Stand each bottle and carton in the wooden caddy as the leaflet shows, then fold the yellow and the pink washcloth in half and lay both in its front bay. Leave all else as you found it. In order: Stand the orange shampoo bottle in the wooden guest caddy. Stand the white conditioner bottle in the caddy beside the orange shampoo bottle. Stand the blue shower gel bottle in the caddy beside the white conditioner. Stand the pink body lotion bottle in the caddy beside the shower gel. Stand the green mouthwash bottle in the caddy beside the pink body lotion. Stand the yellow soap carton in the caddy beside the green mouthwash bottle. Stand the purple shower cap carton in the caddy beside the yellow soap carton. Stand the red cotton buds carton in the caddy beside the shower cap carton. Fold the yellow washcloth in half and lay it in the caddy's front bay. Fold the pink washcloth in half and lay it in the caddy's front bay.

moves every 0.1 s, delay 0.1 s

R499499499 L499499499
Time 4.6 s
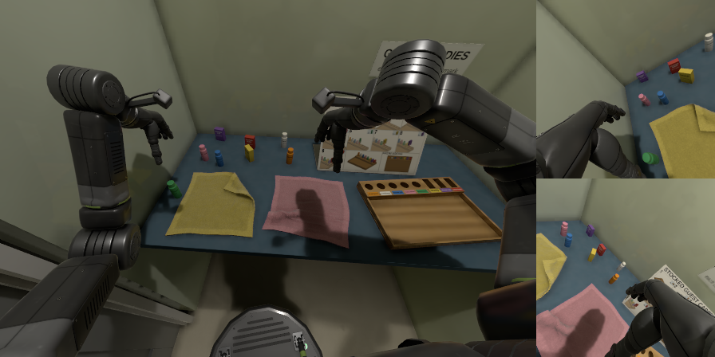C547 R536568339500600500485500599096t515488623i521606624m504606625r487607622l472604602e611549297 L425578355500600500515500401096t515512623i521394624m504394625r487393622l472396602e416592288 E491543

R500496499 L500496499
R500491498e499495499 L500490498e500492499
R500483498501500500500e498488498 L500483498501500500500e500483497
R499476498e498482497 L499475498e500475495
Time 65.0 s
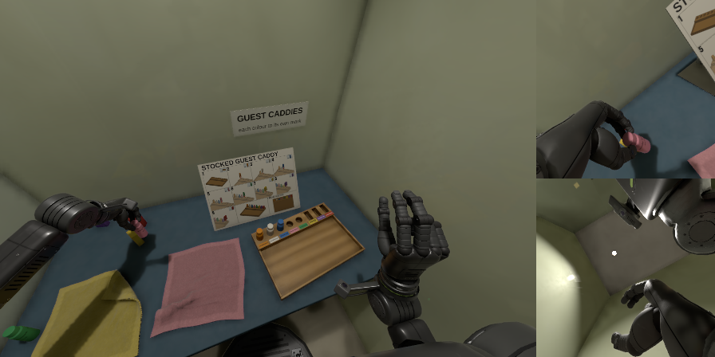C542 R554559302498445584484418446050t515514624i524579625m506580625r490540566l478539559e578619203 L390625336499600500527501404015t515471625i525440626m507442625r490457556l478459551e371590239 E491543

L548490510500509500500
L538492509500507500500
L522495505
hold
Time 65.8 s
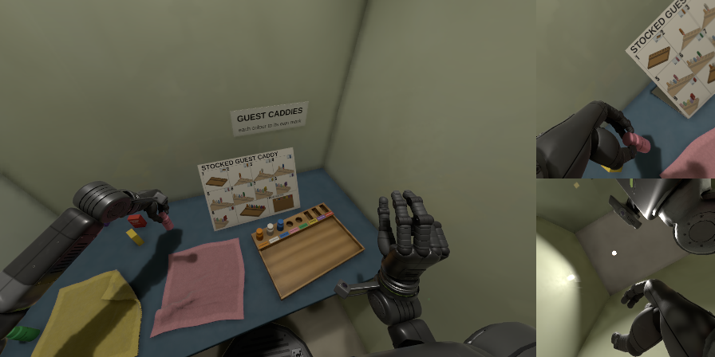C542 R554559302498445584484418446050t515514624i524579625m506580625r490540566l478539559e578619203 L410621340500600501513501401015t515471625i525440626m507442625r490457556l478459551e377595250 E491543

B495489484
B489476466
B483465450
B478456438
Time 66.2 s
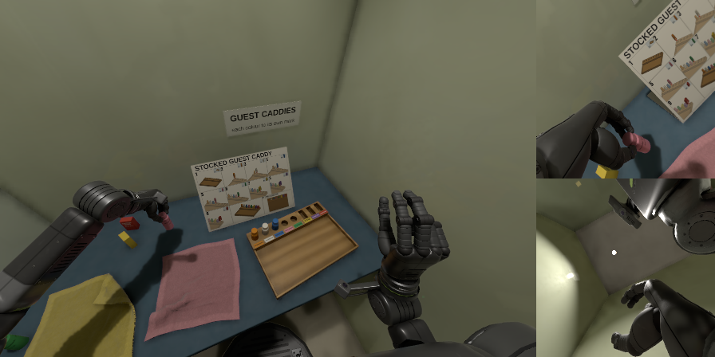C542 R555559302498445584484418446050t515514624i524579625m506580625r490540566l478539559e582619199 L412621340500600500513500401015t515471625i525440626m507442625r490457556l478459551e382595252 E491543

B476452432
L501499498500500501500 B476452432
B478456437
B481463446
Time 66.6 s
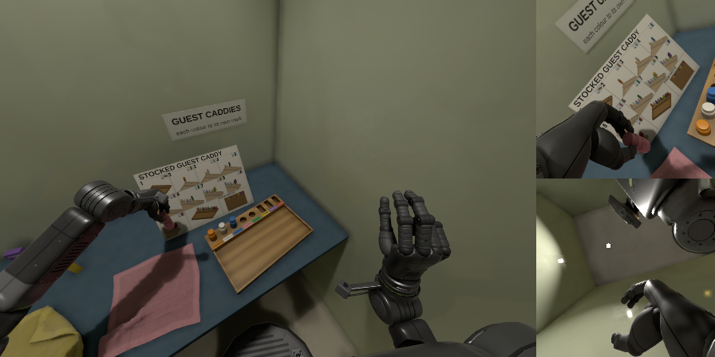C542 R554560302498445584485417446050t515514624i524579625m506580625r490540566l478539559e577619202 L410620340499600500513501401015t515471625i525440626m507442625r490457556l478459551e376595250 E491543

B486473460
B493485477
hold
hold
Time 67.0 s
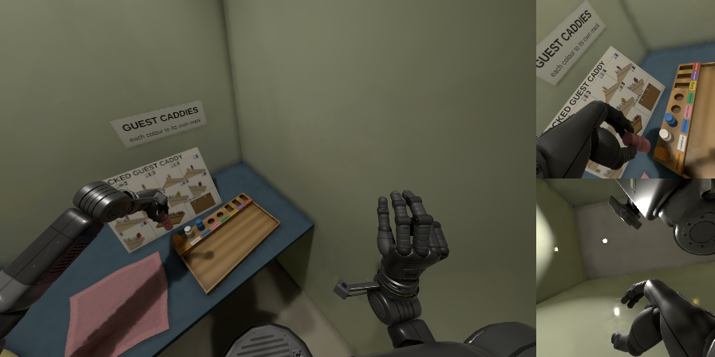C542 R553560302498445584485418445050t515514624i524579625m506580625r490540566l478539559e575619203 L409620340498600500513501401015t515471625i525440626m507442625r490457556l478459551e374595251 E491543

hold
hold
hold
hold
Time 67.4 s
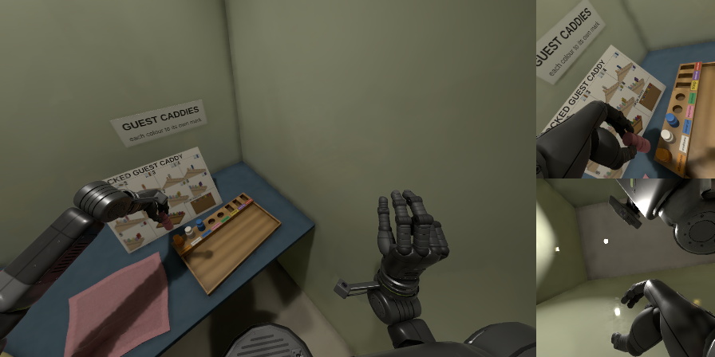C542 R554559302498445584484418446050t515514624i524579625m506580625r490540566l478539559e578619202 L411621340499600500513500401015t515471625i525440626m507442625r490457556l478459551e377595250 E491543

hold
hold
Lt502486496i498508497m499505498
hold
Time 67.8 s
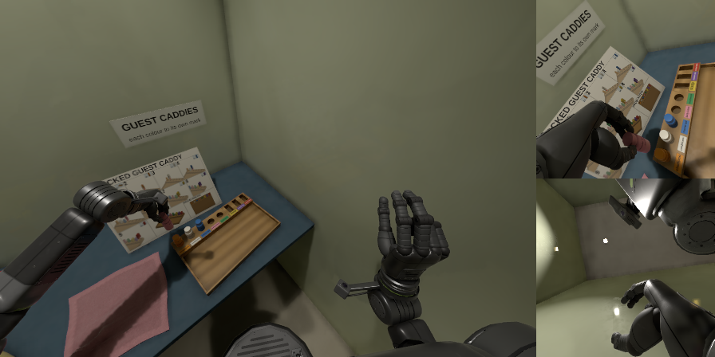C542 R554559302498445584484418446050t515514624i524579625m506580625r490540566l478539559e577619203 L410621340499600500513501401015t515471625i525440626m507442625r490457556l478459551e376595250 E491543

L500499501
L503499502
L511500509
L521501518
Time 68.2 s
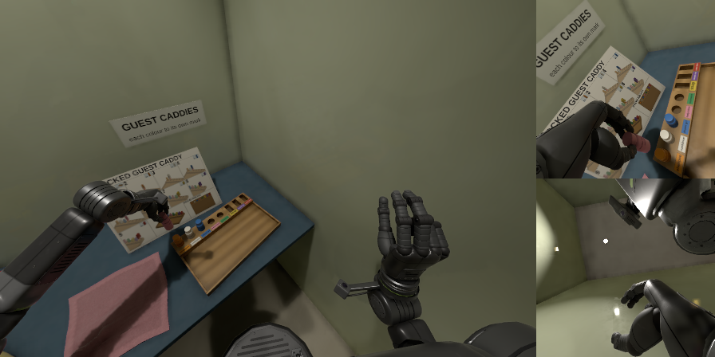C542 R554559302498445584484418446050t515514624i524579625m506580625r490540566l478539559e578619202 L410621340499600500513501401015t515471624i524440626m506442625r490457556l478459551e377595250 E491543

L533502527500501500500
L540503533
L543506535500501500500
L541509534
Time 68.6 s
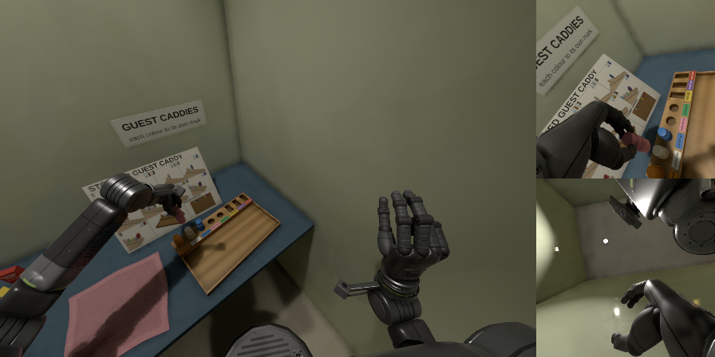C542 R554559302498445584484418446050t515514624i524579625m506580625r490540566l478539559e578619202 L421622348499600500513500401015t515471624i524440626m506442625r490457556l478459551e385599261 E491543

L535516529500501500500
L528524523
L517531515
L510534509
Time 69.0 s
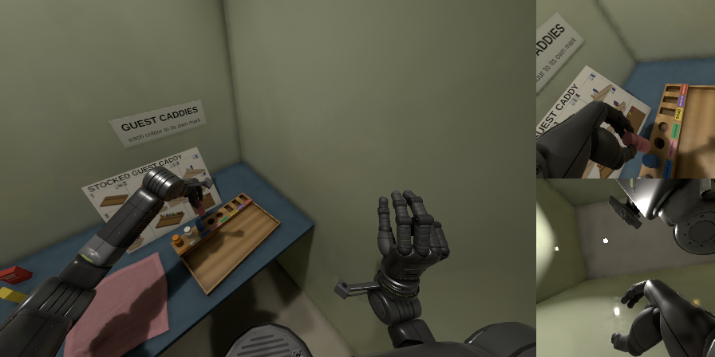C542 R554559302498445584484417446050t515514624i524579625m506580625r490540566l478539559e577619202 L435629360499600500512500401015t515471624i524440626m506442625r490457556l478459551e398604273 E491543

L504533504
L502528501
L500517500
hold
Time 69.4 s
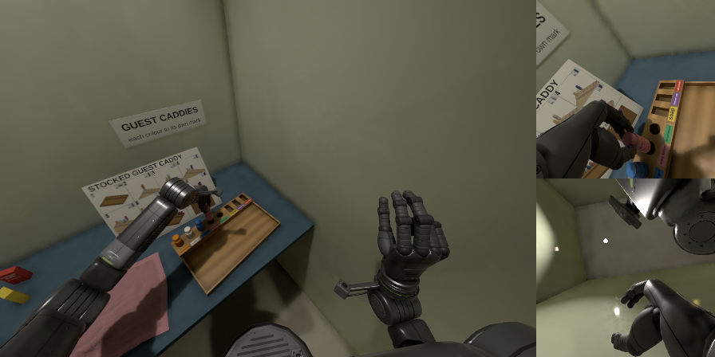C542 R554559302498445584484418446050t515514624i524579625m506580625r490540566l478539559e577619202 L437641362499600500511500401015t515471624i524440626m506442625r490457556l478459551e400607271 E491543

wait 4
L499499500
hold
hold
hold
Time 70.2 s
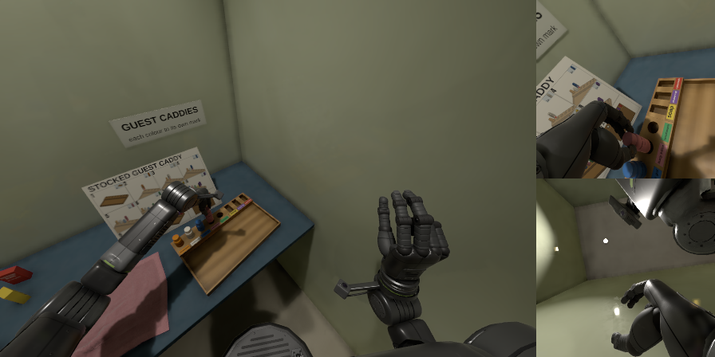C542 R554559302498445584484418446050t515514624i524579625m506580625r490540566l478539559e577619202 L437641362499600500512500401015t515471624i524440626m506442625r490457556l478459551e400607271 E491543

L500500500
L500502500500500499500
L500504499
L499505499
L500505499
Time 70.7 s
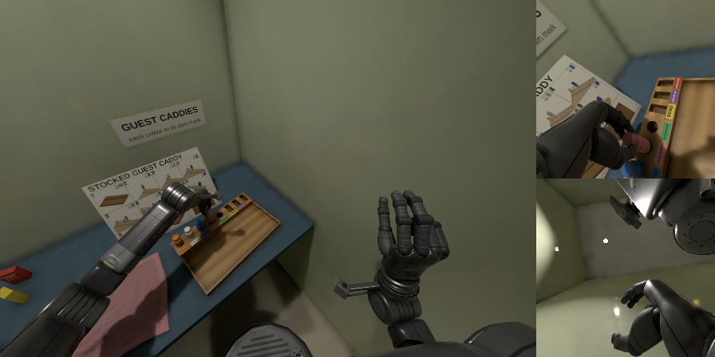C542 R554559302498445584484418446050t515514624i524579625m506580625r490540566l478539559e577619202 L437643361500600500512500401015t515471624i524440626m506442625r490457556l478459551e400608270 E491543

L500505500
L500505500t501487496i498509497
L500505501
L500505501
